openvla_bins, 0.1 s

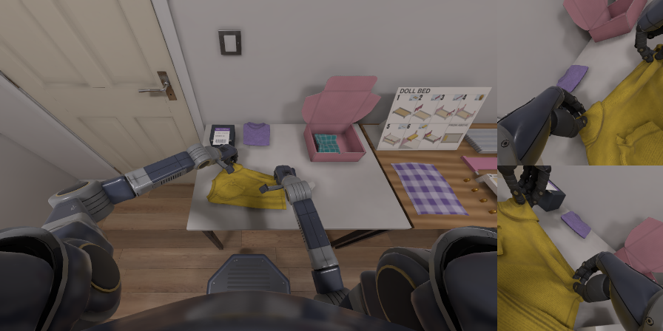R 132 68 767, -1 42 91, -4 -91 42, 0, tips 17 43 123, 24 57 126, 6 54 125, -10 43 56, -22 42 51. L -77 -11 783, 6 47 88, -54 76 -37, 0, tips 18 -43 122, 22 -58 126, 4 -56 125, -13 -51 122, -27 -53 109. Base. Head 0 56. Camera 1486, 0 -56 -83

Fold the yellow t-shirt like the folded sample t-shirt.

128 128 128 132 127 127 0 128 128 128 128 128 128 128 128 128 128 128 128 128 128 128 128 130 125 131 128 123 0 128 128 128 128 128 128 128 128 128 128 128 128 128 128 128 128 128 128 128 128
